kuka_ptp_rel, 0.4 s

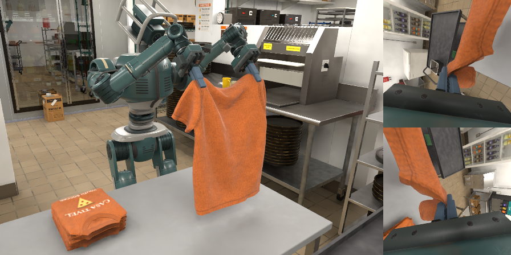R joints 91 15 -53 86 -135 104 140, 597 -74 492, 71 0 -70, 70 0 71, 3. L joints 139 33 -122 93 92 -60 -31, 595 173 491, 71 1 -71, -71 -1 -71, 3. Torso joints 464. Base. Camera 1380 -636 675, -79 53 -32, 55 83 2

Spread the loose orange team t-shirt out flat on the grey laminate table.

R: PTP_REL {A1 -0.01, A2 0.09, A3 0.05, A4 0.18, A5 0.04, A6 0.08, A7 0.05}
R: GRIP(0.0)
L: PTP_REL {A1 0.08, A2 -0.02, A3 0.02, A4 0.10, A5 -0.01, A6 -0.06, A7 0.09}
L: GRIP(0.0)
